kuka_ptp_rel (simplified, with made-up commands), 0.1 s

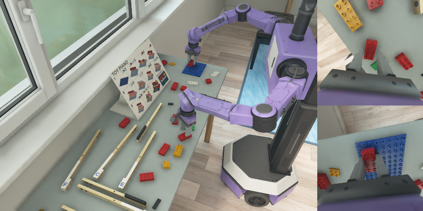R joints 94 48 67 82 -60 -84 -24, 568 -300 761, 1 0 -100, -99 17 0, 30. L joints 86 68 82 96 -65 -94 -80, 508 375 783, 0 0 -100, 68 -73 0, 39. Torso joints 658. Base. Camera 416 1297 1763, 18 -73 -66, -97 -23 -1

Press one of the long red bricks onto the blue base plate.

R: PTP_REL {A1 -0.31, A2 -0.17, A3 -0.07, A4 -0.30, A5 -0.18, A6 0.39, A7 -0.25}
R: GRIP(0.1)
